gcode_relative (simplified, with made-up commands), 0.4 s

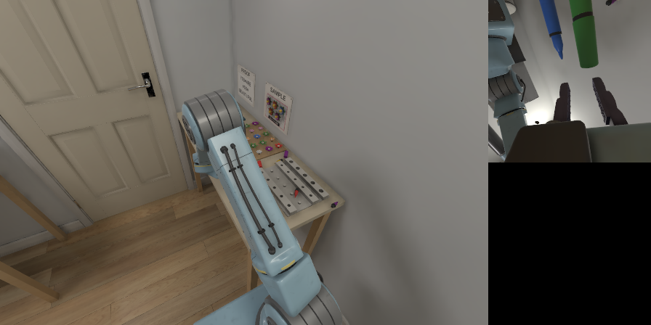R 406 -98 149, -73 -63 -27, 65 -76 2, 32. Camera 15 147 664, 67 -34 -66, -45 -89 0

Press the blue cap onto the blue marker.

G91 G1 X-13.9 Y-15.3 Z6.9 A12.0 B-13.4 C-22.0 S32.0
